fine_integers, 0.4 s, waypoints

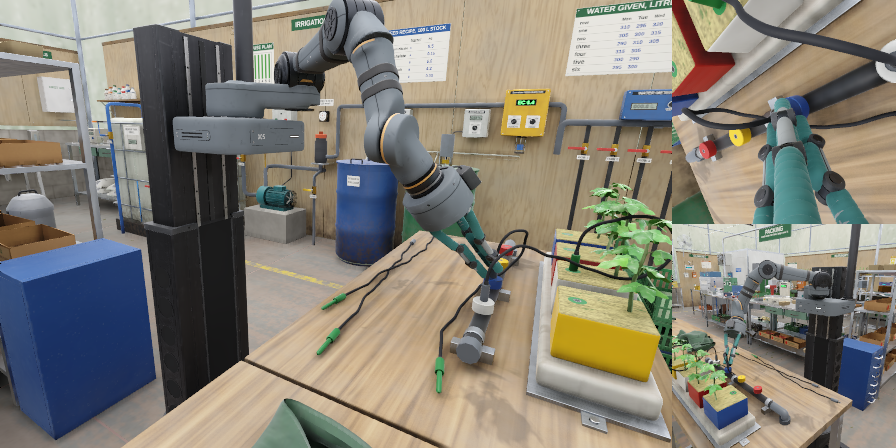R 670 -12 86, 52 43 -74, 24 -90 -35, 15. Base. Camera 724 -691 320, -46 85 -25, 87 49 2
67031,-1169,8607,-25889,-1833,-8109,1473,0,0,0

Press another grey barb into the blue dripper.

66931,-1272,8800,-25965,-1841,-7984,2592,2,-2,0
